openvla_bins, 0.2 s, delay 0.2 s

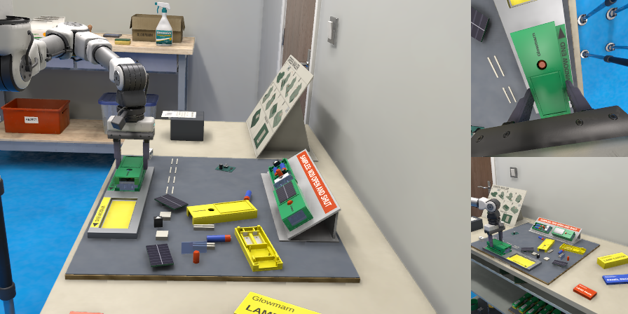R -265 18 1303, -5 94 33, -100 -3 -7, 57. Base. Camera 1346, 5 -94 -33

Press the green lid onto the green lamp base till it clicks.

128 130 128 128 128 128 109 128 128 128
